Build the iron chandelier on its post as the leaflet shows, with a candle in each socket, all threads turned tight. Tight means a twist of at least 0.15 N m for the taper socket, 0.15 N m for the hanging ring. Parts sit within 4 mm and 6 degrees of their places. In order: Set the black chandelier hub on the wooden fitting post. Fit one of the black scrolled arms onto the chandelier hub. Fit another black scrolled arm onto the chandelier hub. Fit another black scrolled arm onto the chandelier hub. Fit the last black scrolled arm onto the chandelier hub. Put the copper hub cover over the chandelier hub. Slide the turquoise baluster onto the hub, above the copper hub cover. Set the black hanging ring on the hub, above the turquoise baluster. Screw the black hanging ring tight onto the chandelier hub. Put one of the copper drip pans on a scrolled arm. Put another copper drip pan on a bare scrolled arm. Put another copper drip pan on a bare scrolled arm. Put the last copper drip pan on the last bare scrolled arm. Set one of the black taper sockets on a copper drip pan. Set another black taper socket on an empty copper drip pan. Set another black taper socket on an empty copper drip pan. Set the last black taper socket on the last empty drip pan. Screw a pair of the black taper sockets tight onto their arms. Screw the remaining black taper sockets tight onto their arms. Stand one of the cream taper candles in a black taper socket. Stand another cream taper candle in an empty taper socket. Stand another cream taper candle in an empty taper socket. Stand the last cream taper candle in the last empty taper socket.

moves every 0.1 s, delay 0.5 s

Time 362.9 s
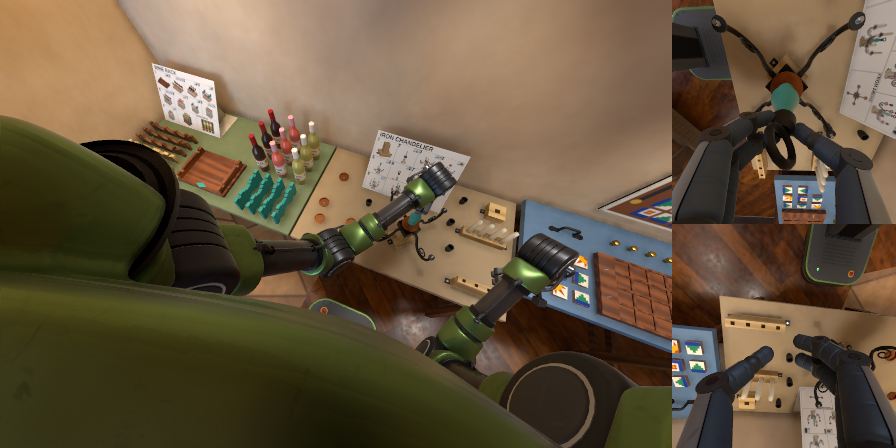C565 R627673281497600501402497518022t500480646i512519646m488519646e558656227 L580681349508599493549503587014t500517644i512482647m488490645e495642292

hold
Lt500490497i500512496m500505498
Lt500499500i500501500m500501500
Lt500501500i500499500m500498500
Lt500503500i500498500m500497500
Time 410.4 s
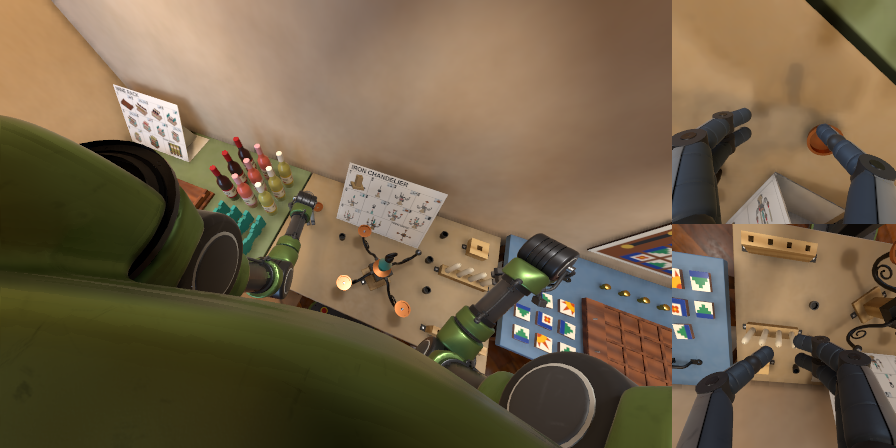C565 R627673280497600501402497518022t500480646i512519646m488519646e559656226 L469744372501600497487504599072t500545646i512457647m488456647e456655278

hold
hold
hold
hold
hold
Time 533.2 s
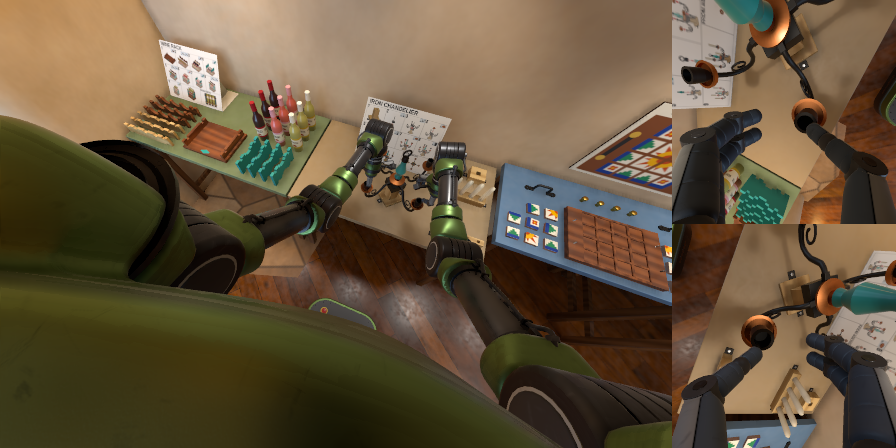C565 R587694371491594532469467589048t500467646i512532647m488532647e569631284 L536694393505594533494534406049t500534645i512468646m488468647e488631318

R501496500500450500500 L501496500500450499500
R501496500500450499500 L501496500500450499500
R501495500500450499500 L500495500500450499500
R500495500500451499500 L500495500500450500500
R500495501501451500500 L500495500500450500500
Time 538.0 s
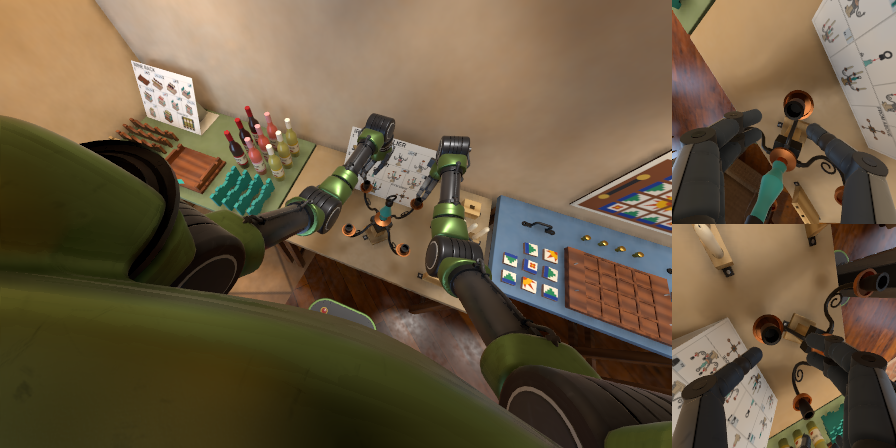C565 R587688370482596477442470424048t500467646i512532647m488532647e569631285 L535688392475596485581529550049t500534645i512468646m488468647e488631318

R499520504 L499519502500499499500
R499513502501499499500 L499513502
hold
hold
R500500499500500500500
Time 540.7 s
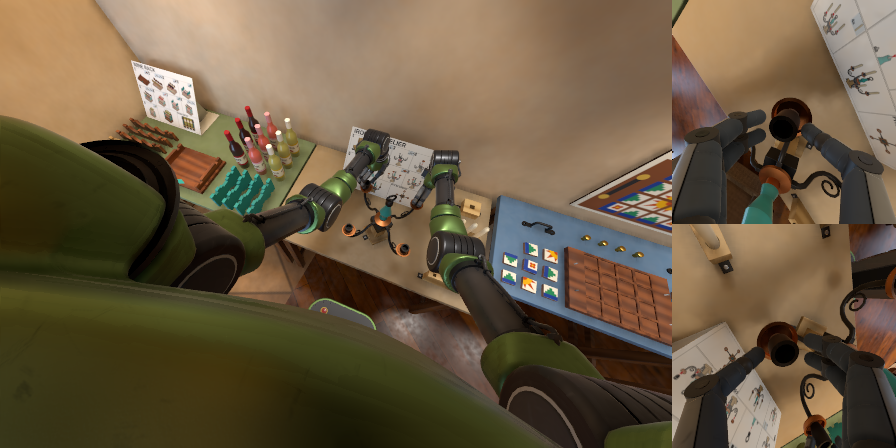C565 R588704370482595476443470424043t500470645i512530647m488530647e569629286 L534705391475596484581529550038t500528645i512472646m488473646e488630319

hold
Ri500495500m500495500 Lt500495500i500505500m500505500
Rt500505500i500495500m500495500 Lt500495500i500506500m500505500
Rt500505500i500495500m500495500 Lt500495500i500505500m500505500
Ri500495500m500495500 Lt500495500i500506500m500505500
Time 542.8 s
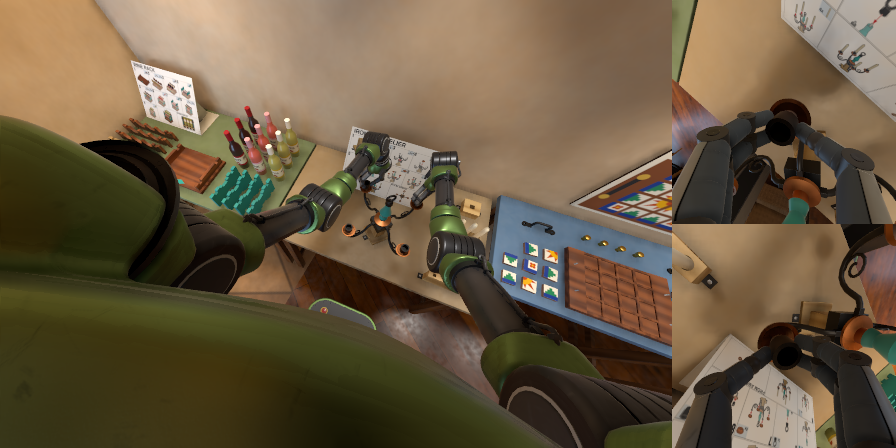C565 R587705370472595490411470465022t500480644i512519646m488518646e569630286 L534705390470595500595530500021t500520644i512480646m488482646e488631318

R497499497499576500500 L497498498499575500500
R496499497499576500500 L496498499500575501500
R496498498499575500500 L496498499500576501500
R496498498500575500500 L496498500500576501500
R497498499500575501500 L496498500499576501500
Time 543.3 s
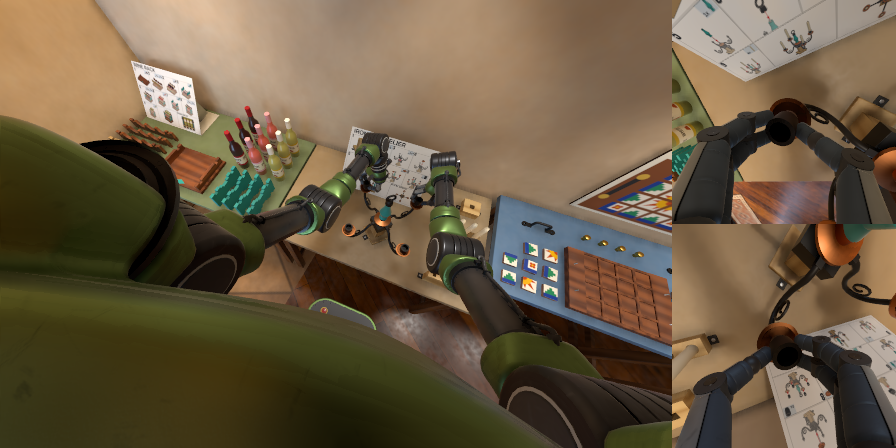C565 R587705370477595519427470561021t500480644i512519646m488518646e569630286 L534705390486595526546530416021t500520644i512481646m488482646e488631318

R497499499500576501500 L496498501500575501500
R497498500500576501500 L497498501500575501500
R498498500500576501500 L498498501500576501500
R498498501500576500500 L498498501500576501500
R499498502500576500500 L499498501500576501500
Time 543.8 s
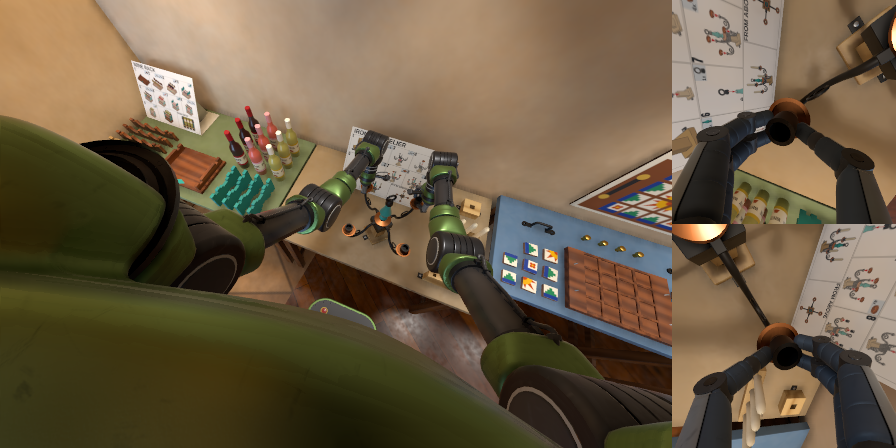C565 R587705369506595529518470594021t500480644i512519646m488518646e569629286 L534705391517595525449530419021t500520644i512480647m488482646e488630319

R500498502501576500500 L499499500501576500500
R501498502501576500500 L500499500501576500500
R501499501502576500500 L501499499501576500500
R502499501502576500500 L501498499501575500500
R503499501502576499500 L502499499501575500500
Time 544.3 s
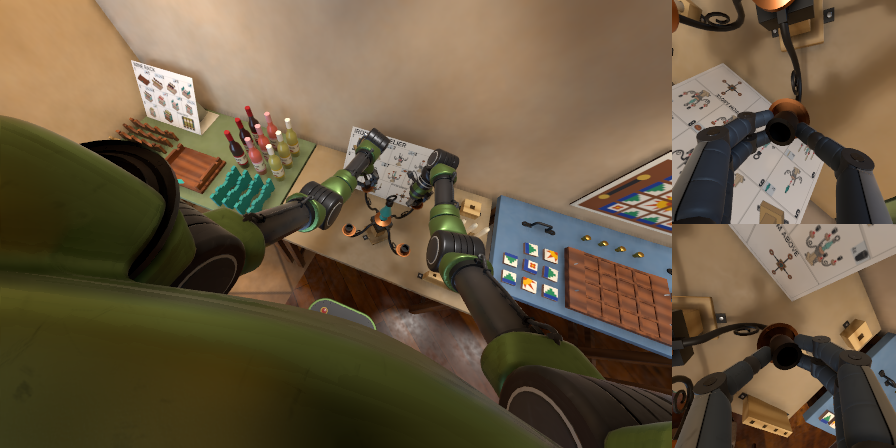C565 R587705369529595508591470529021t500480644i512519646m488518646e569629287 L534705391530595497405530506021t500520644i512480647m488482646e489629319

R503498501501576499500 L502499498500575500500
R503498501501571499500 L502499498500571500500
R502498501502561499500 L502499498500562499500
R501498501502545499500 L502499498501545499500
R500498500501527499500 L501498498501526499500
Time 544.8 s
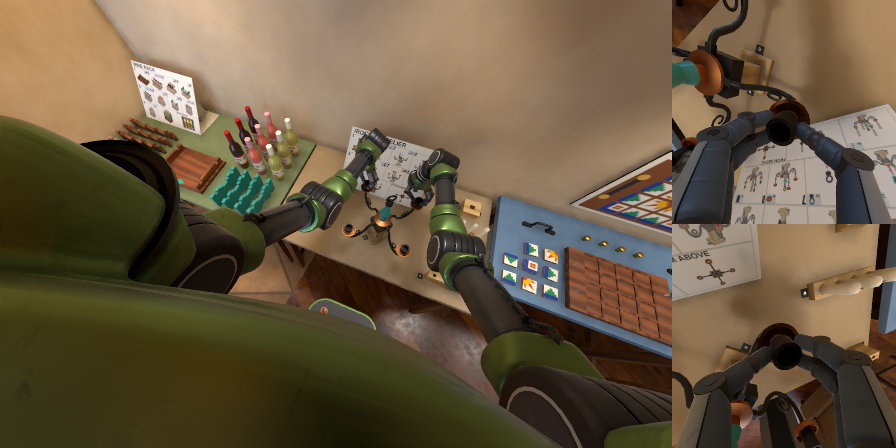C565 R587705369521595478569470434021t500480644i512519646m488518646e569629286 L534705391512595473460530587021t500520644i512480647m488482646e489629319

L500498498500512499500
hold
hold
hold
Rt500516494i500485495m500486495 Lt500483494i500516494m500513495
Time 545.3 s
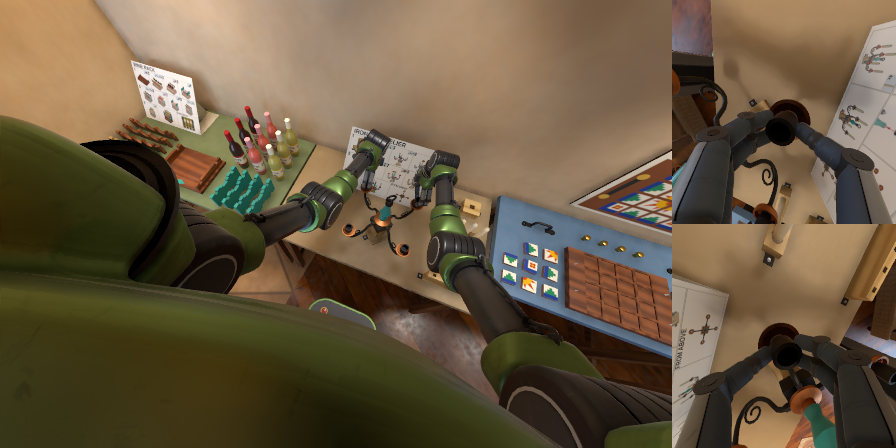C565 R587705370500596471502471404021t500480644i512519646m488518646e569629286 L534706392489596473533529590021t500520644i512480647m488482646e489630319

Rt500506498i500495498m500495498 Lt500494498i500506498m500505498
Rt500499500i500501500m500501500 Lt500501500i500499500m500499500
Rt500498500i500502500m500502500 Lt500502500i500498500m500498500
R500499499t500497500i500503500m500503500 Lt500503500i500497500m500497500
Rt500496500i500504500m500504500 Lt500503500i500496500m500496500
Rt500494501i500505500m500507500 Lt500506500i500495500m500493500
Rt500496501 Lt500504501
Ri500502500m500504500
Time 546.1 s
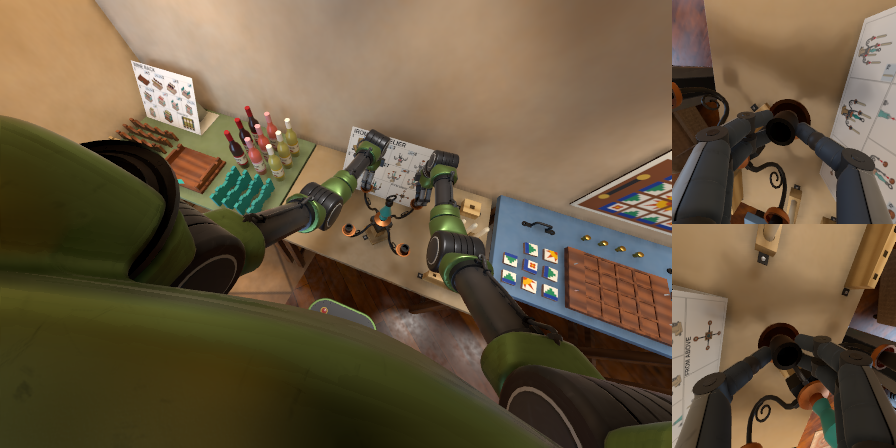C565 R587705370499596471498471404025t500478644i512522647m488520647e569629286 L534705392489596473536529588025t500522645i512479647m488480646e488630319

Rm500501500
R499499498501497500500 L500499499500498500500
R498499498500486500500 L499499499500486500500
R498499497500472500500 L498499499500471500500
R497499497500454500500 L497499498500454500500
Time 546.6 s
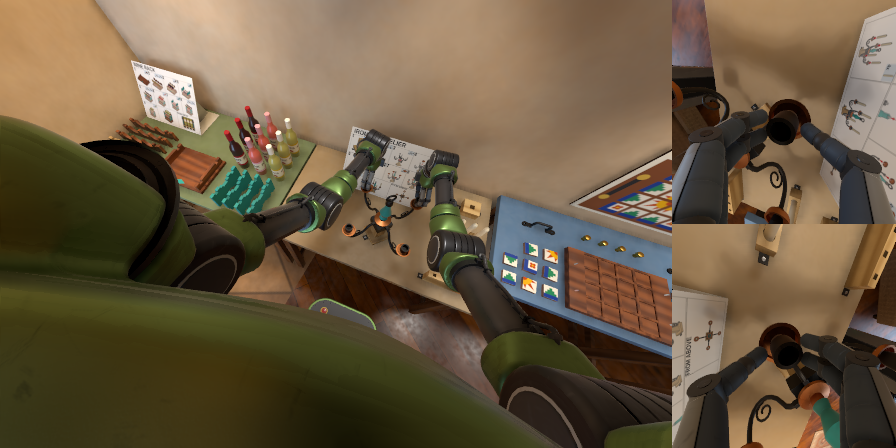C565 R587705371499596470498470404037t500473645i512527647m488527647e569629287 L534705392489596473536529588037t500528645i512473647m488473646e489630319

R497499497500441501500 L496499498500441500500
R497499498500433501500 L496499498501433500500
R497498498500429501500 L496499499501429501500
R497498497501428501500 L497499498501428501500
R497499497501427501500 L497499498500427501500
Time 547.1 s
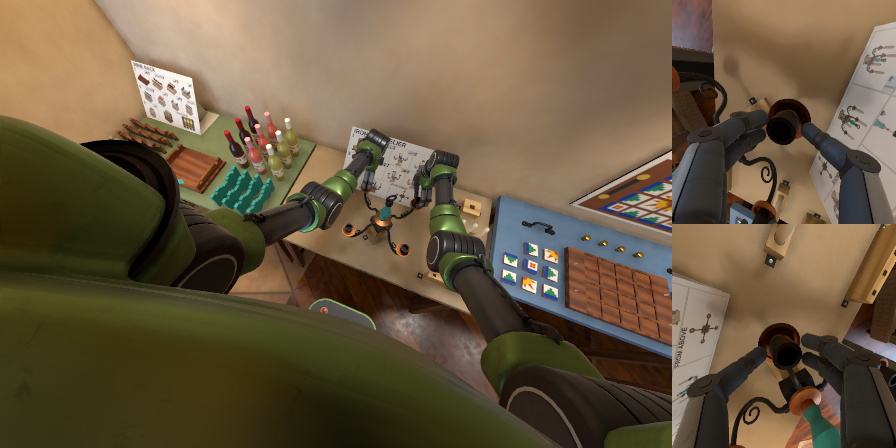C565 R587705370507595471523470407037t500472645i512527647m488527647e569629286 L534705391496595470512530595038t500528646i512473647m488473646e489629319

R498499496500427501500 L498499497500427501500
R499499496500427501500 L498499497500428501500
R499499496499428501500 L498498496500428501500
R500499496499428501500 L499498496500428501500
R500499496499428501500 L499499496500428501500
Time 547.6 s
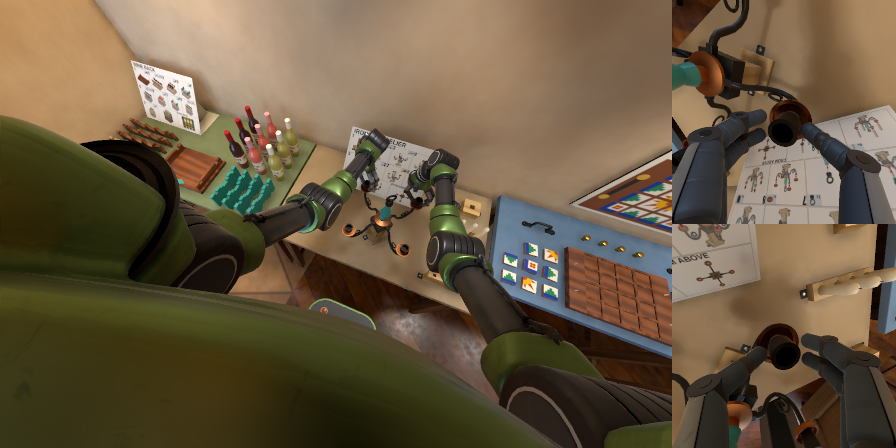C565 R587705370528595490590470468037t500472645i512527647m488527647e569630286 L534705391523595480428530563038t500528646i512473647m488473646e488630319

R501499496500428501500 L500499496500428501500
R501498496500428500500 L500499496500428500500
R501499497500428500500 L500499496499428500500
R501499497499428500500 L500499497499427500500
R502499498499427500500 L501499497499427500500
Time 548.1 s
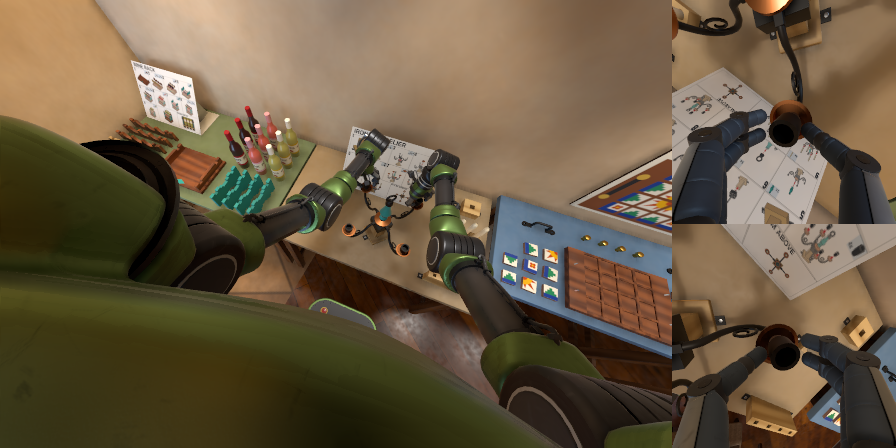C565 R587705369523595519574470560037t500472645i512527647m488527647e569629286 L534705391529595509409530471038t500528646i512473647m488473646e488630319

R502499498499427499500 L502499498499427500500
R502499499500427499500 L502499498499428500500
R501499499500428499500 L502498499500428500500
R501498499500428499500 L501498499500428500500
R501498500500427499500 L501499499500427499500
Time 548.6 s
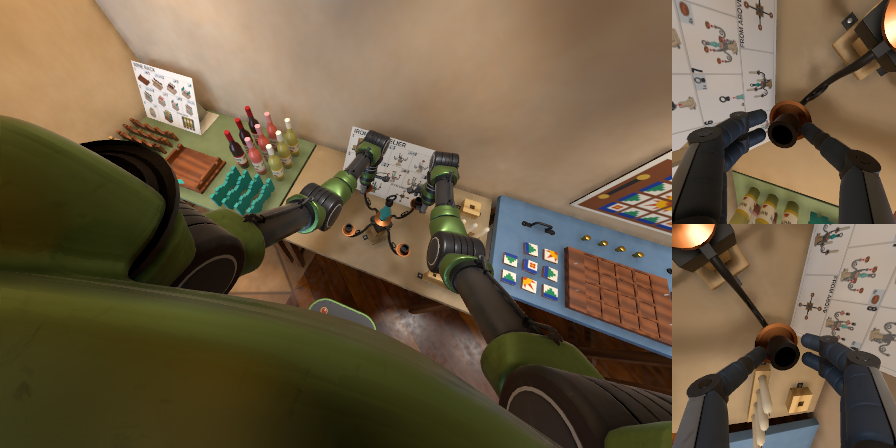C565 R587705370496595530487470595037t500472645i512527647m488527647e569629286 L534705391507595529478530407038t500528646i512473647m488473646e489630319

R501499500500429499500 L501499499500429499500
R501499501500437499500 L501499500500436499500
R501499500500448499500 L501499500500448499500
R500499500500466499500 L500499500500466499500
hold
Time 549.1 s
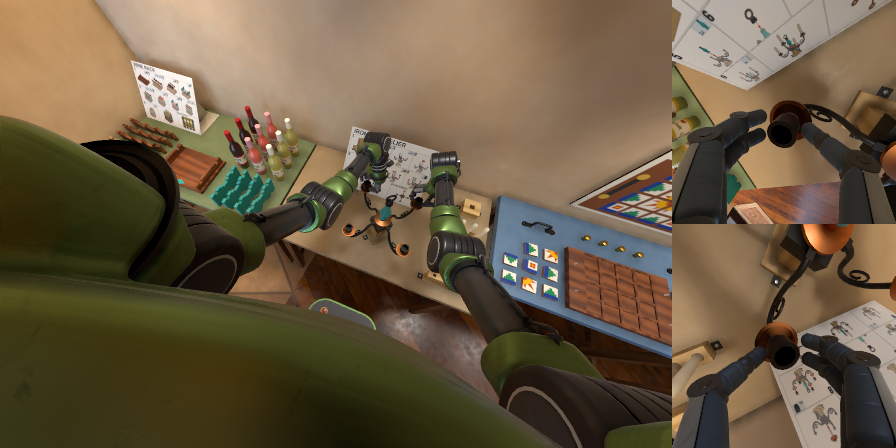C565 R587705370472595512412470538037t500472645i512527647m488527647e569629286 L535705391478595521568530433038t500528646i512473647m488473646e489629319

R499499499501493500500
L499499498501498500500
hold
R500498498
hold
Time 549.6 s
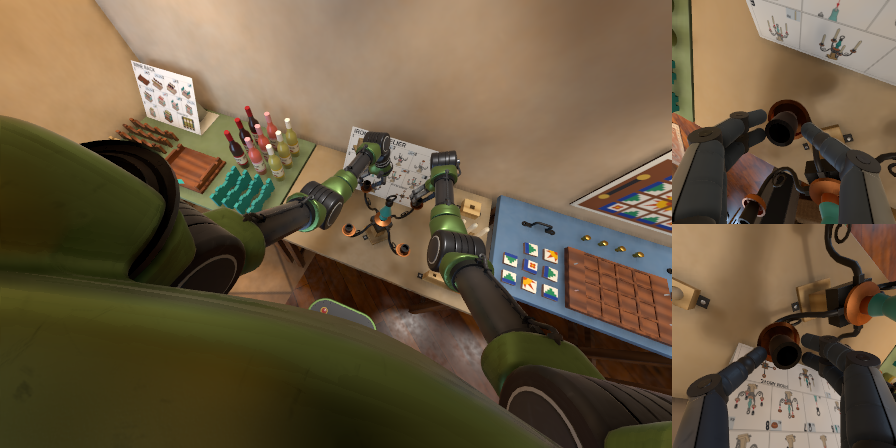C565 R588705370472596492408471475037t500472645i512527647m488527647e569629286 L535705391471596502595529490038t500528646i512473647m488473646e489629319

hold
hold
Rt500505500i500495500m500495500 Lt500495500i500506500m500504500
hold
Rt500505500i500495500m500495500 Lt500495500m500504500
Rt500505500i500495500m500495500 Lt500495500i500506500m500504500
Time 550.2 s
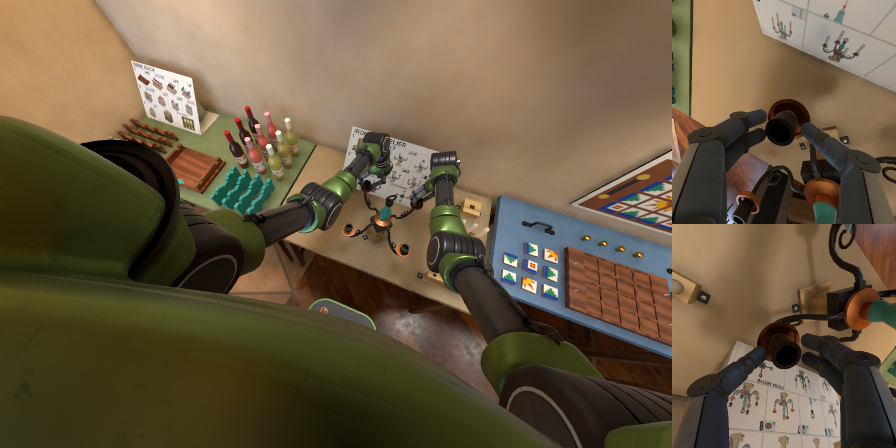C565 R588705370472596492408471473037t500472645i512527647m488527647e569629286 L535705391471596503595529492038t500528646i512473647m488473646e488630319

Rt500505500i500495500m500495500 Lt500495500i500506500m500504500
Rt500499500i500495500m500495500 Lt500497500i500506500m500504501
Rt500504499i500497499m500496499 Lt500495498i500504498m500502499
Rt500514494i500490496m500490496 Lt500486495i500511496m500509497
Rt500524490i500484494m500484494 Lt500478490i500517493m500516494
Rt500525489i500482493m500482493 Lt500475488i500519492m500518493
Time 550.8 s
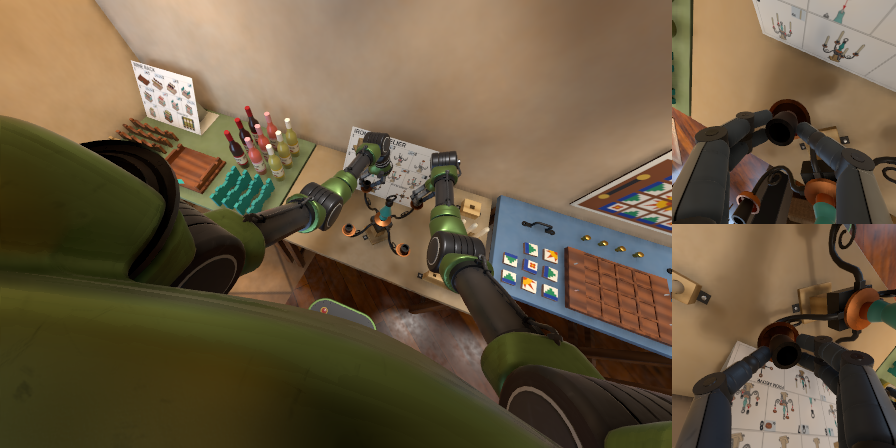C565 R588705370472596492408471473025t500478646i512520647m488521647e569629286 L535705391471596503595529492025t500521646i512480647m488478647e488630319

R499499498500507500500m500482493 L499498498500507500500t500476489i500520492m500518493
R499498497500521500500i500482493 L499498497500521500500m500519493
R499498497500538500500 L498498496500538500500t500478490
R499499496500553500500 L498498496500554500500
R498499496500564500500 L498498496500564500500
R498499495500570500500 L497498496500569500500
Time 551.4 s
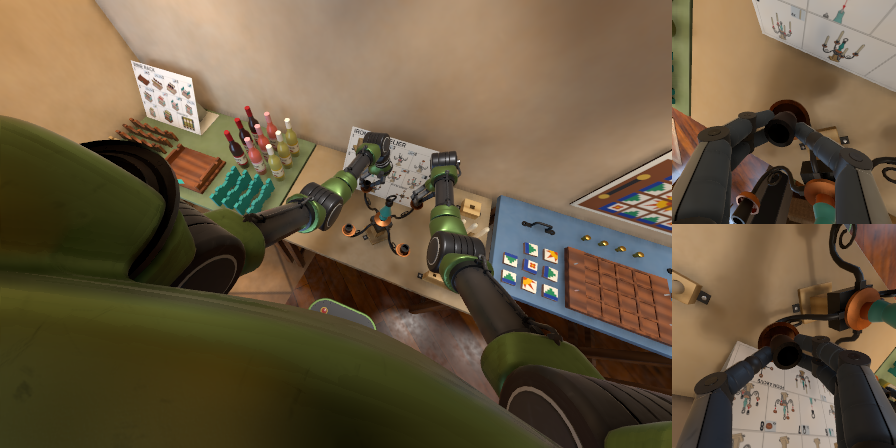C565 R588705370472596492408471475021t500481644i512519646m488519646e569629286 L535706391471596503595529490021t500519644i512481646m488479646e488630319

R498499496499572500500 L497498496499571500500
R497499496499572500500 L496498497499572500500
R497499497499572500500 L496498498499573500500
R497498497499572500500 L496498499499573500500
R497498498499573500500 L495498500500573501500
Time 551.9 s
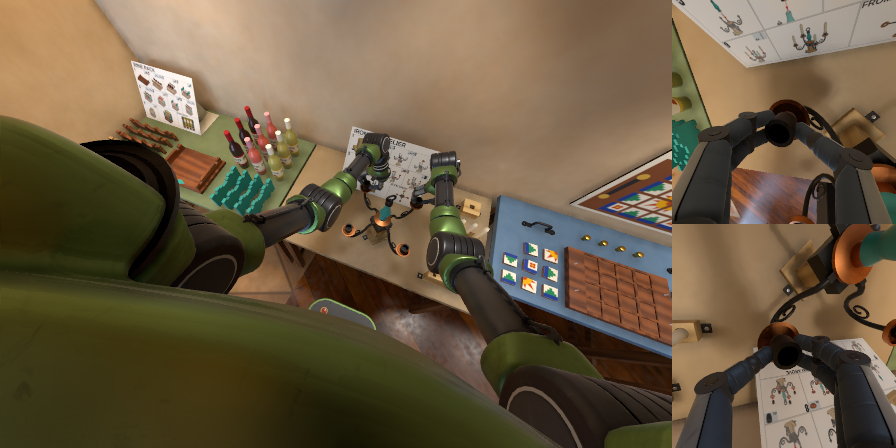C565 R587705370473595514414470541021t500481644i512519646m488519646e569630286 L534706390480595522565530430021t500519644i512482646m488479646e488631318

R497498498500573501500 L495498500500572501500
R497498499500573501500 L496498501500572501500
R497498500500573501500 L496498502500573501500
R498498500500573501500 L497498502500573501500
R498499501500573500500 L497498502501573501500
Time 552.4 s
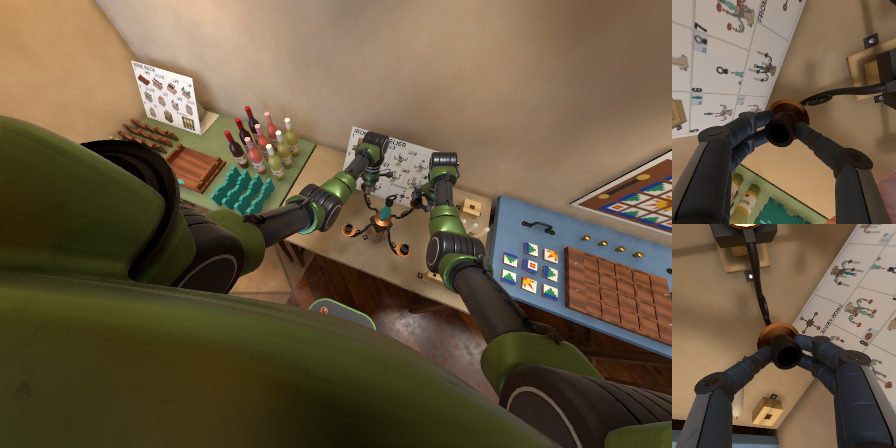C565 R587705369498596529491471595021t500481644i512519646m488518646e569629286 L534706390509595528474530408021t500519644i512482646m488479646e488630318

R499499501501573500500 L498498502501573500500
R499498502501573500500 L499498502501573500500
R500498502501573500500 L499498502500573500500
R501498502502573500500 L500498501501572501500
R501499502502573500500 L501498501501572500500
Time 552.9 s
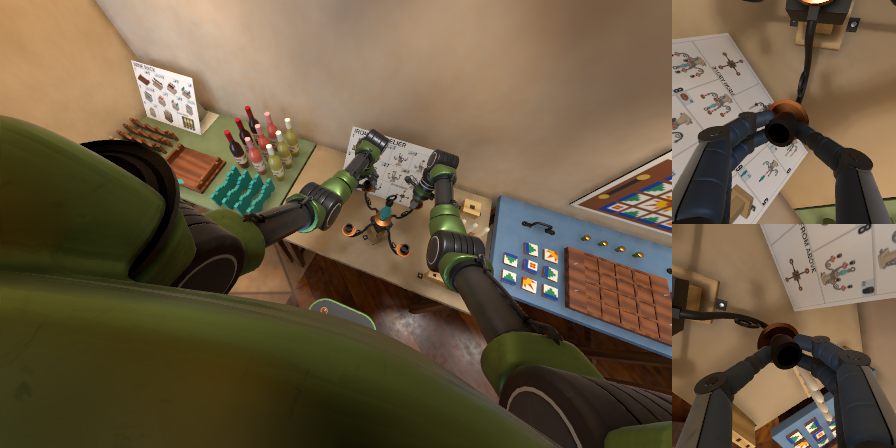C565 R587706369524596517577471557021t500481644i512519646m488518646e569629287 L534706391529595507408530475021t500519644i512481647m488479646e488630319

R502499502502573500500 L502498500501573500500
R502498502502573500500 L502498500501573500500
R502498501501573499500 L503499499501573500500
R502499501501568499500 L503499498500567499500
R502499501501559499500 L503498498500559499500
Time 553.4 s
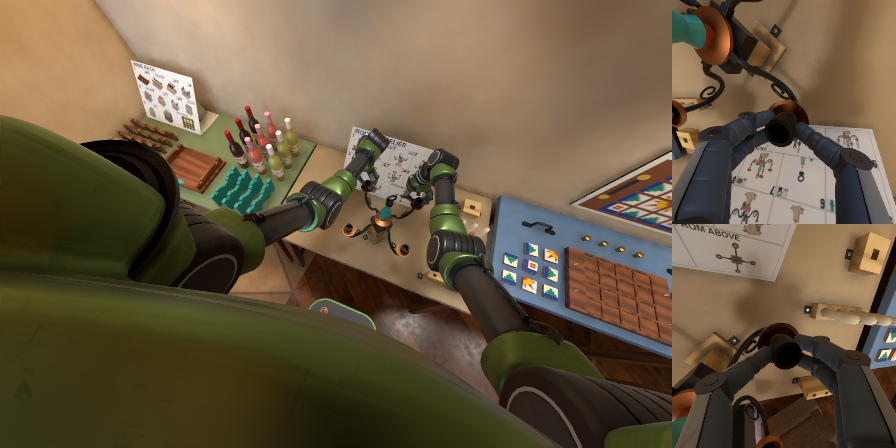C565 R587706369527595487588470464021t500481644i512519646m488518646e569629286 L534706391521595479431530566021t500519644i512482646m488479646e489629319

R501498501502544499500 L502498498500543499500
R500498500501526499500 L501498498500526499500
hold
Rt500521491i500481492
hold
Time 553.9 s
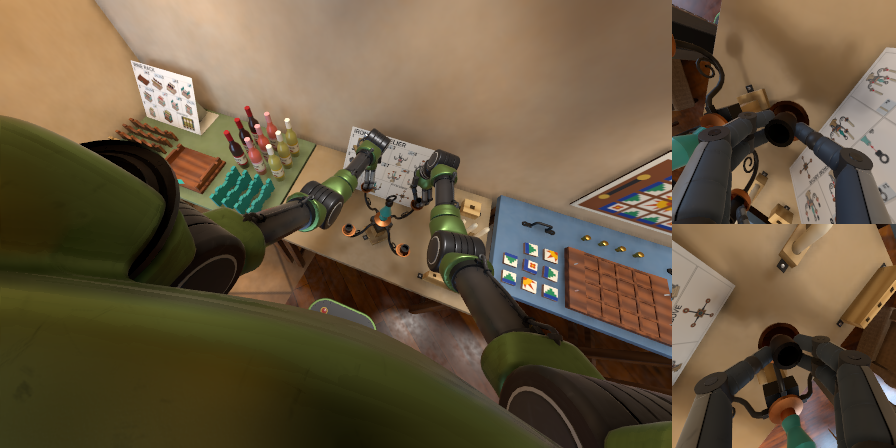C565 R587706370505595470519470407020t500481644i512519646m488518646e569629286 L534706392494595471517530594021t500519644i512482646m488479646e489629319

hold
Rt500516494i500486495m500486495 Lt500483494i500515495m500515495
Rt500506498i500495498m500495498 Lt500494498i500505498m500505498
Rt500499500i500501500m500501500 Lt500501500i500499500m500499500
Rt500498500i500502500m500502500 Lt500502500i500498500m500498500
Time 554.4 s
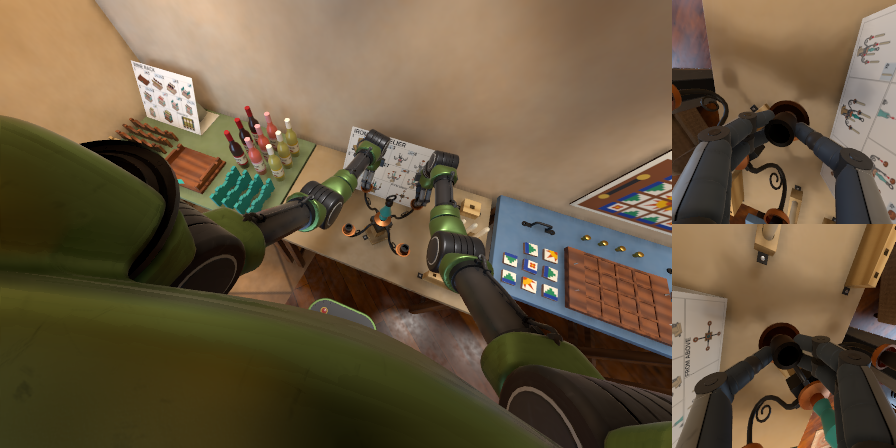C565 R587706370499596471497471404020t500481644i512519646m488518646e569629286 L534706392488596473538529588021t500519644i512482646m488479646e489629319

Rt500497500i500503500m500503500 Lt500503500i500497500m500497500
Rt500496500i500504500m500504500 Lt500503500i500496500m500496500
Rt500494501i500505500m500507500 Lt500506500i500493500m500495500
Ri500505500 Li500495500m500498500
Ri500503500m500503500 Lm500499500
Ri500501500
R500499498500498500500 L499499498500498500500
R499499498500487500500 L498499498500486500500
R498499498500472500500 L497499498500472500500
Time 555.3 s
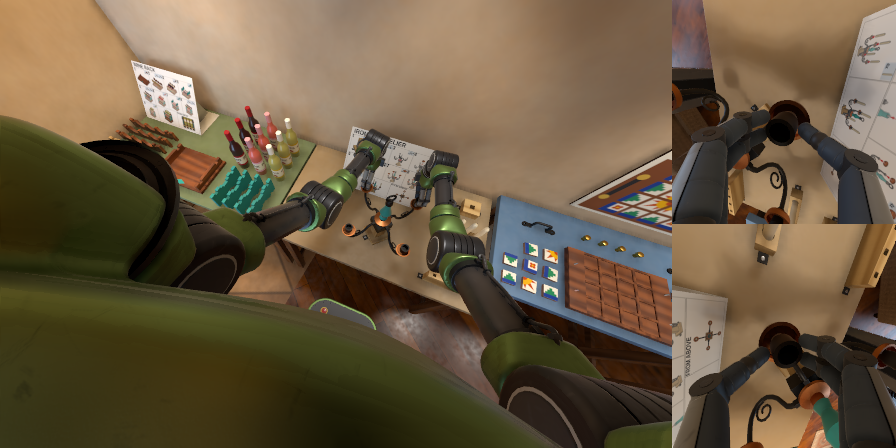C565 R587705370499596471497471404035t500474645i512526647m488526647e569629286 L535706392488596473538530588036t500526645i512474647m488473646e489629320

R497499497500454500500 L496499498500454500500
R497499497500441501500 L496499498501441500500
R497499497500433501500 L496499498501433501500
R498499497501430501500 L496499498501430501500
R498499497501429501500 L496498498501429501500
R499499497501429501500 L496498497500429501500
